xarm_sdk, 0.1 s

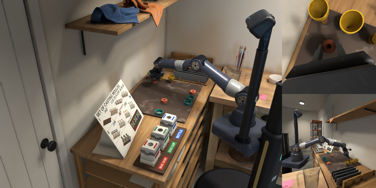R 811 133 48, 45 -15 -88, -31 -95 0, 41. Base. Camera -743 1324 1050, 72 -49 -50, -57 -82 -1
arm.set_servo_cartesian([811.1, 133.0, 48.2, -179.9, -28.5, -17.9])
arm.set_gripper_position(318)
base.move(0.0, 0.0, 0.0)

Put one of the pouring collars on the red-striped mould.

arm.set_servo_cartesian([776.8, 161.0, 66.2, -180.0, -28.4, -16.4])
arm.set_gripper_position(244)
